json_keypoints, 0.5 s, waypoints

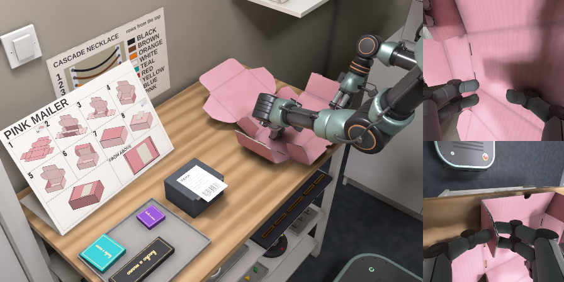R 400 -104 55, 7 43 -90, -3 90 43, 2, tips 0 -12 128, 12 7 130, -12 7 130. L 511 -3 33, 12 -71 -70, 11 71 -70, 36, tips 0 26 127, 12 -27 131, -12 -28 131. Base. Camera -62 987 927, 51 -56 -65, -75 -66 -1
{"right": {"points": [391.7, -155.6, 162.7, 400.8, -114.0, 50.0, 400.1, -94.2, 59.4], "thumb": [0.0, -11.6, 128.4], "index": [11.5, 7.3, 130.0], "middle": [-11.5, 7.4, 130.0]}, "left": {"points": [497.1, 81.7, 116.6, 514.2, 16.8, 13.3, 508.1, -22.8, 52.4], "thumb": [0.0, 25.5, 126.7], "index": [11.5, -27.5, 130.9], "middle": [-11.5, -27.6, 130.8]}, "base": [0.0, 0.0, 0.000]}

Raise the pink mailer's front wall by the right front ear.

{"right": {"points": [449.4, -155.2, 168.8, 442.7, -113.5, 56.0, 443.3, -94.9, 64.7], "thumb": [0.0, -1.4, 122.3], "index": [11.5, -1.7, 125.0], "middle": [-11.5, -1.6, 125.0]}, "left": {"points": [492.9, 84.5, 98.5, 508.0, 20.6, -8.1, 500.9, -27.7, 43.6], "thumb": [0.0, 41.0, 130.8], "index": [11.5, -27.7, 131.0], "middle": [-11.5, -27.7, 130.7]}, "base": [0.2, 0.0, 0.000]}
